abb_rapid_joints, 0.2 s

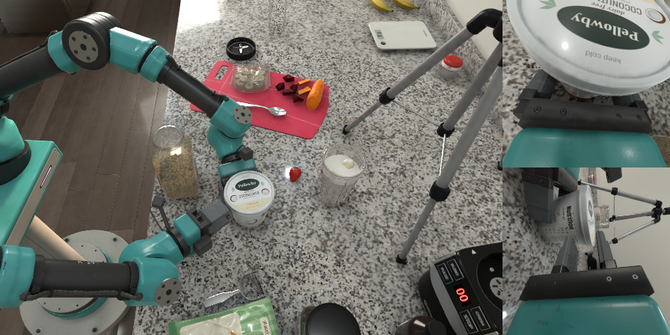R joints 3 44 91 109 43 -59, 752 -90 102, 70 70 -12, 8 8 99, 32. L joints -6 60 64 65 45 70, 804 -9 24, 35 -86 -37, -92 -38 0, 89. Camera 841 -437 782, -3 57 -82, 100 6 0
T_ROB_R: MoveAbsJ [2.5,44.1,90.7,109.3,43.5,-59.3], vmax, fine, tool0;
T_ROB_R: g_MoveTo 32.3;
T_ROB_L: MoveAbsJ [-6.5,59.7,64.1,65.3,44.6,69.6], vmax, fine, tool0;
T_ROB_L: g_MoveTo 89.3;

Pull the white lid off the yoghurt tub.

T_ROB_R: MoveAbsJ [2.1,44.8,89.6,109.3,43.0,-58.8], vmax, fine, tool0;
T_ROB_L: g_MoveTo 83.4;
